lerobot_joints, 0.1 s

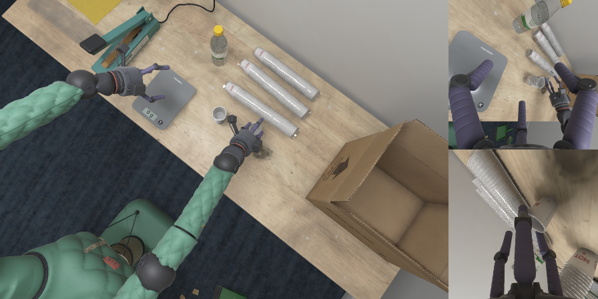R joints 0 74 4 34 -39 18 111, 935 -165 67, 79 1 -61, -61 -1 -80, 52. L joints 2 48 -4 69 13 24 -134, 833 173 206, 69 -31 -66, 60 -26 75, 102. Torso joints 226. Camera 696 -194 1006, 10 7 -99, 62 -79 0
{"right_j1.pos": 0.1, "right_j2.pos": 74.2, "right_j3.pos": 3.7, "right_j4.pos": 33.8, "right_j5.pos": -39.4, "right_j6.pos": 17.7, "right_j7.pos": 111.1, "right_grip.pos": 51, "left_j1.pos": 2.1, "left_j2.pos": 48.5, "left_j3.pos": -4.1, "left_j4.pos": 69.0, "left_j5.pos": 13.1, "left_j6.pos": 23.6, "left_j7.pos": -134.2, "left_grip.pos": 100, "t1.pos": 226.3}

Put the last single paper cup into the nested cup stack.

{"right_j1.pos": -0.1, "right_j2.pos": 73.2, "right_j3.pos": 4.2, "right_j4.pos": 34.3, "right_j5.pos": -39.9, "right_j6.pos": 17.8, "right_j7.pos": 111.7, "right_grip.pos": 51, "left_j1.pos": 2.1, "left_j2.pos": 48.5, "left_j3.pos": -4.1, "left_j4.pos": 69.0, "left_j5.pos": 13.1, "left_j6.pos": 23.6, "left_j7.pos": -134.2, "left_grip.pos": 100, "t1.pos": 226.3}
